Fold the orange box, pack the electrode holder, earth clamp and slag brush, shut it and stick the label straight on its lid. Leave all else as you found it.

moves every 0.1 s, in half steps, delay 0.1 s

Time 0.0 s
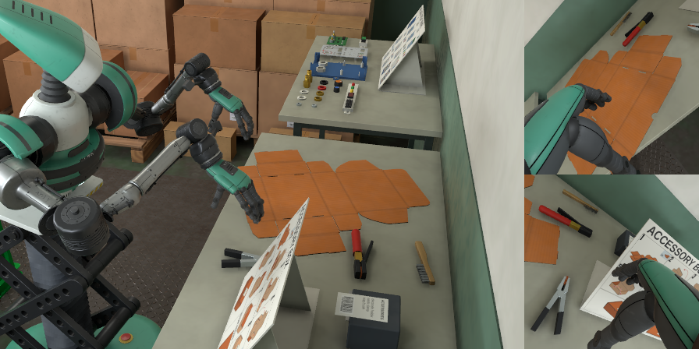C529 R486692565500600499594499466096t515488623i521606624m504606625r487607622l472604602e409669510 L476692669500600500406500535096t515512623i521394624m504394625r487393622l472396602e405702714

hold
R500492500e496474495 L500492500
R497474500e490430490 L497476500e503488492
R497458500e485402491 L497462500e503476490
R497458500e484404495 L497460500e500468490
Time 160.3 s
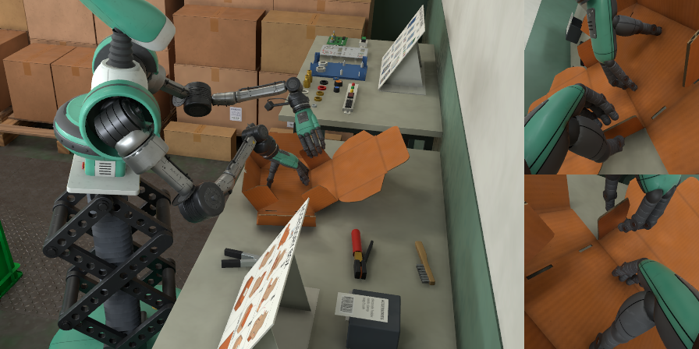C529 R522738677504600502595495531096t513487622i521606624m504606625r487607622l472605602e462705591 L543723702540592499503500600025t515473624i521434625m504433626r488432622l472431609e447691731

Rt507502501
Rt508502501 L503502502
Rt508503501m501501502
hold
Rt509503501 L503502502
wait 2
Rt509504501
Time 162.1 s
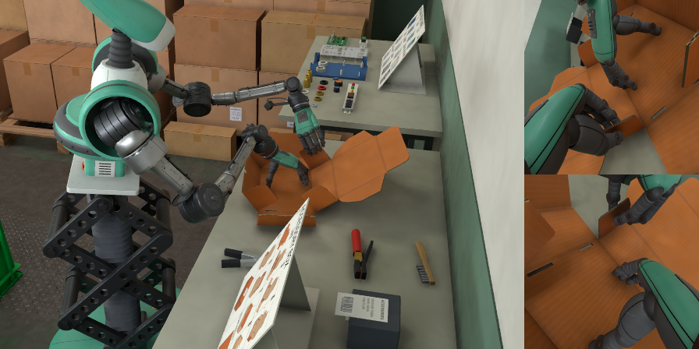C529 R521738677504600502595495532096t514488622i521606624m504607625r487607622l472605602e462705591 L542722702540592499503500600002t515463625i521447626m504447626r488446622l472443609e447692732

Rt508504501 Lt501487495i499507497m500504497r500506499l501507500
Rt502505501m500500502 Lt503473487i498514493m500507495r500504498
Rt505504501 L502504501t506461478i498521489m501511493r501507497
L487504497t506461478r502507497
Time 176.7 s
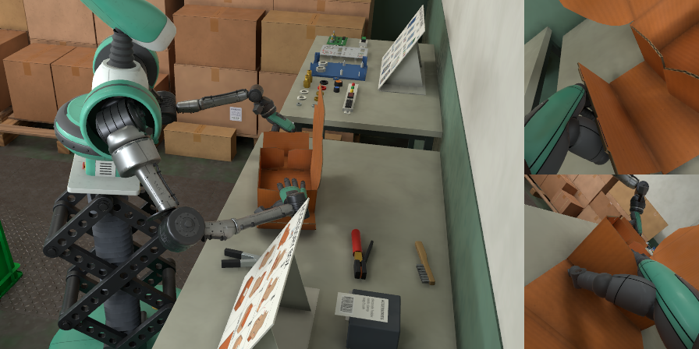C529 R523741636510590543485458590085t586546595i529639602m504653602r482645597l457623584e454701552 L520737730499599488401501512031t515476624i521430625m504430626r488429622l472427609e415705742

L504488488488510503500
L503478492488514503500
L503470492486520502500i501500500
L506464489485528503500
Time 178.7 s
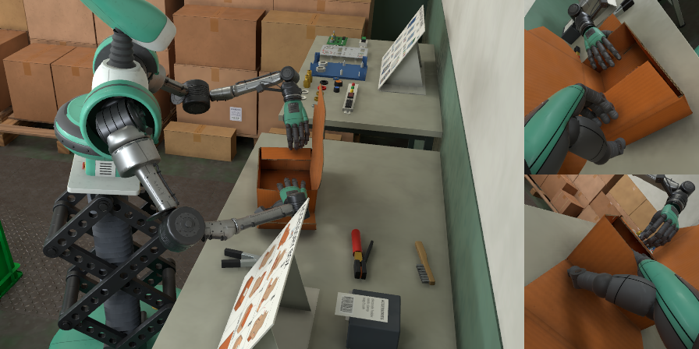C529 R523741636510590543485458590086t586545595i529639602m504653602r482645597l457623584e454701553 L526717701513599500498500600031t515476624i521431625m504430626r488429622l472427609e444691735

hold
hold
L500526497501500473500
L496546495500502447500
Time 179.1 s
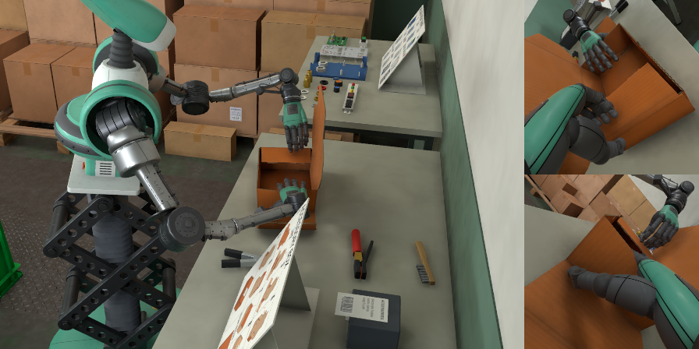C529 R523741636510590543485458590086t586545595i529639602m504653602r482645597l457623584e454700553 L526717701516599499500501600032t515476624i521429626m504430626r488429622l472427609e442693736

L494556495500502442500i500499500
L497554498498502450500
L500554500496500469500i500502500
L503550502494498488500
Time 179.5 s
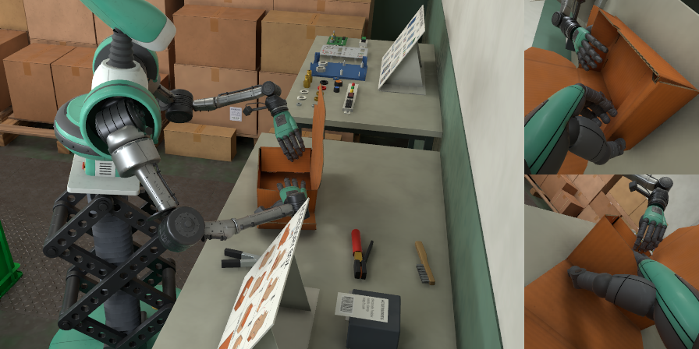C529 R523741636510590543485458590086t586545595i529639602m504653602r482645597l457623584e454701553 L526727699551586497503501600034t515477624i521427626m504430626r488429622l472427609e426703738

L502534504i500503500
Li500504500
Li500505500
Li500505499
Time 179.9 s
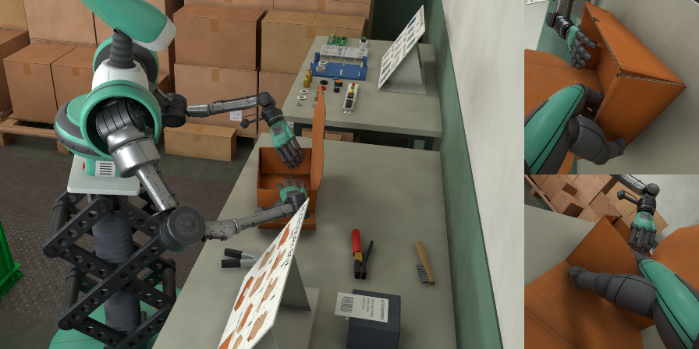C529 R523741636510590543485458590086t586545595i529639602m504653602r482645597l457623584e454701553 L527732699553585496502504600033t515477624i521427626m504430626r488429622l472427609e424705738

hold
Li500505499
hold
R500514497 L505502504494500501500t500496501i500502500m500506500r500506500l500505500
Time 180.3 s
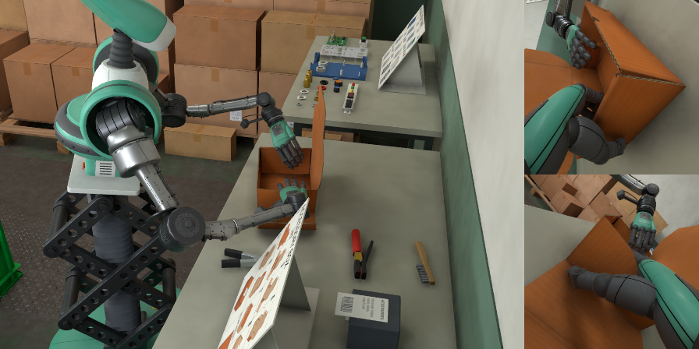C529 R523741636510590543485458590086t586545595i529639602m504653602r482645597l457623584e454701553 L527732700553585496502504600032t515476624i521429626m504430626r488429622l472427609e424705738

L505500506486500502500
R500512497 L504502511482500501500t500495500m500506500r500506500l500505500
R500510497 L503504512483500499500t500493498i500506499m501503499r500504500l500505500
L503510512487500500500t502479493i500514497m501508497
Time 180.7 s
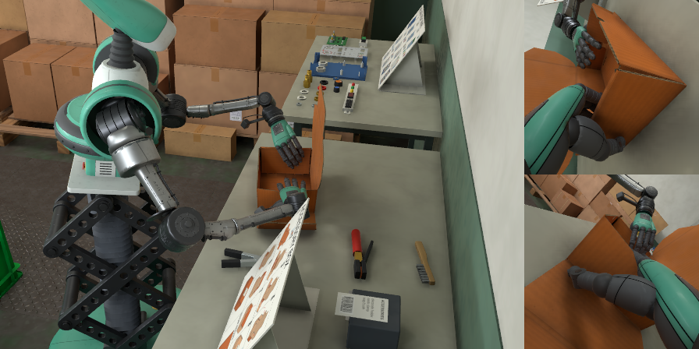C529 R523741636510590543485458590086t586545596i529639602m504653602r482645597l457623584e453700552 L527732700552584488502513599027t515473625i521430626m504433627r487435622l472432609e424705737

Ri496507492l505500502 L502514507493500500500t504469487i499519494m501510495r500506498
Ri493511486l508499503 L502520504m500510495r501507497
Ri492511485l510498504 L502526504t504473489i499517494m500511495r501508497l500502500
Ri496506492 L502534504t504474490i500517495m500511496r501507498
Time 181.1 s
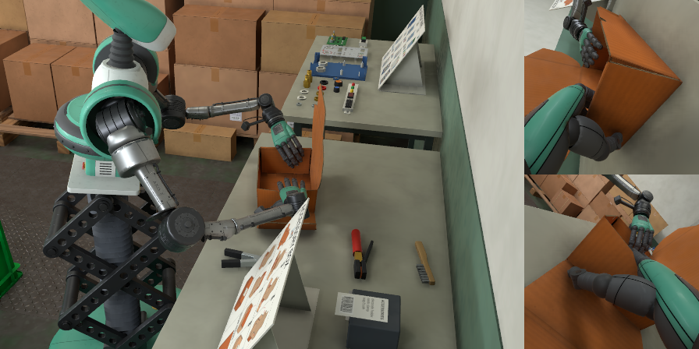C529 R523741636510590543485458590090t585545596i524647592m504653602r482645597l463623586e454700552 L527733701554583484503518598019t514467623i520433625m504434625r487435622l472436609e424706736

Ri502498503l501499500 L502540504t504474489i500517495m501510497r500505499
Ri505494508l493503495 L502544504t504475490i500516495l501502500
Lt504476491
Lt505477491i500516496
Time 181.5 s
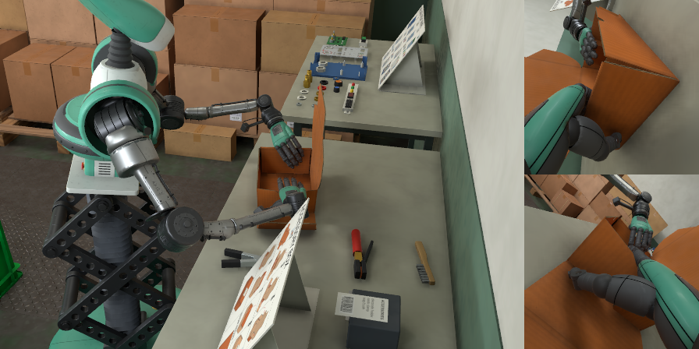C529 R522741636511590543485458590090t584545597i525646593m504653602r482645597l463622587e454700553 L527733701555582483503518598019t513466623i520432625m504433625r487434622l472436610e423706736

L503542502
hold
R504512501 L504530498510500507500t502488496i500508498m500505498r501503499l500501500
R504510501 L503512492520498507500t500500501i500501500m500501500r500501500l500501500
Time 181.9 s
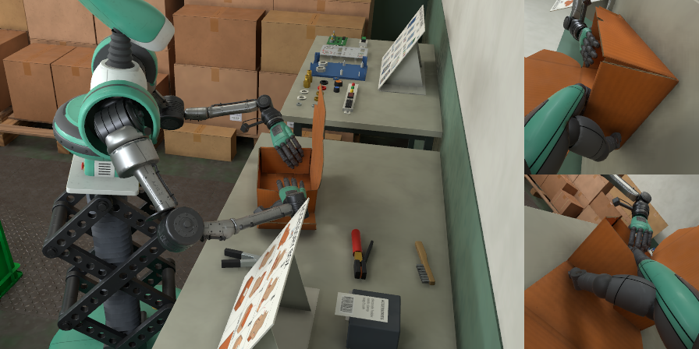C529 R522741636510590543485458590089t584545597i527644595m504653602r482645597l460623585e454700553 L527733701555582485503517599019t513467623i520432625m504433625r487434622l472437610e423706736

R504506501 L504502488525498507500t500501500i500499500m500499500r500499500l500499500
R503504500 L504498488525500504500t500501500i500498500m500498500r500498500l500497500
R502502497 L503496490517500501500m500497500r500497500l500496500
L500496493t500499499m500498500
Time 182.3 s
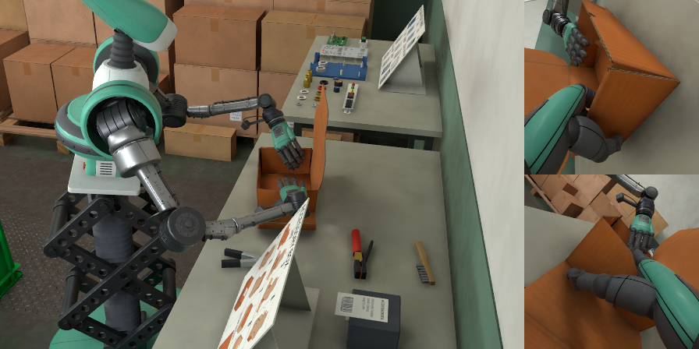C529 R523740636510590543485459590091t586542597i527644595m504653602r482645597l460623585e454700552 L527733700553585498502501600027t513472624i520429625m504431625r487433622l472434610e425705738

Rt500497502i500499502l499504495 Lt500497499
Rt501502500 Lr500499500
Rt501505498 L500500500m500501500
Rt501507497 Lt501495499i500501499
